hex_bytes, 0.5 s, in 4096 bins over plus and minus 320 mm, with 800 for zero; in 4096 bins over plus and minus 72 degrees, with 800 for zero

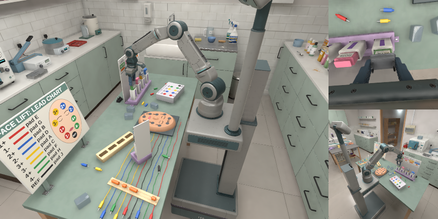R -238 659 1272, -8 100 2, -27 0 -96, 49. Base. Camera 831, -1 58 81, 100 1 0

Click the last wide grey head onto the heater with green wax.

801800815800800800744800800800
